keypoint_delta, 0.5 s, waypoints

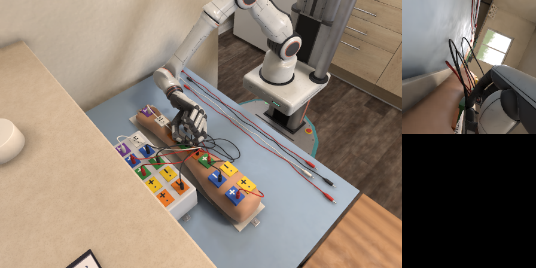R -80 765 556, -21 26 -94, 97 -6 -23, 0, tips 20 55 155, 27 79 158, 9 64 88, -14 61 79, -31 60 72. Base. Camera 860, -3 79 62, 100 3 0

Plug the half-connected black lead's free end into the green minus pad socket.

R500479522495501502507501500t504491501i499508499m500499514r500496512l501497510 B500500500
